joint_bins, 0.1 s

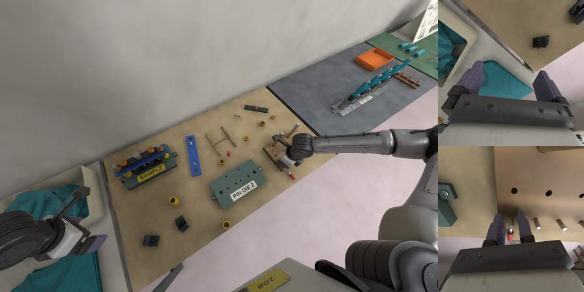R joints 85 80 -125 122 65 -57 28, 323 -416 40, 0 0 -100, 36 -93 0, 26. L joints 112 75 -123 135 86 -78 9, 349 333 213, 0 0 -100, -76 -65 0, 94. Torso joints 369. Base. Head -24 62. Camera 218 -26 699, 42 -19 -89, -41 -91 0

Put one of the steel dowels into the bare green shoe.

128 128 128 128 128 128 128 0 128 128 128 128 128 128 128 255 128 128 128 128 128 128
